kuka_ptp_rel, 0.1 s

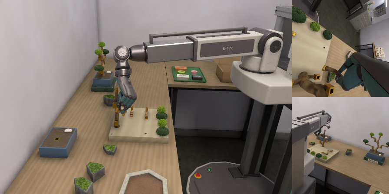R joints -5 86 183 32 -86 -142, 717 157 122, 46 13 -88, -67 69 -25, 0, tips 15 40 121, 16 61 122, 7 32 71, -8 28 64, -17 31 56. Torso joints 704. Base. Camera 748 1104 622, -13 -90 -42, -99 13 3

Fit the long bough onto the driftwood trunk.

PTP_REL {A1 -0.23, A2 -0.12, A3 0.1, A4 -1.42, A5 0.23, A6 -6.13}
GRIP(0.2)
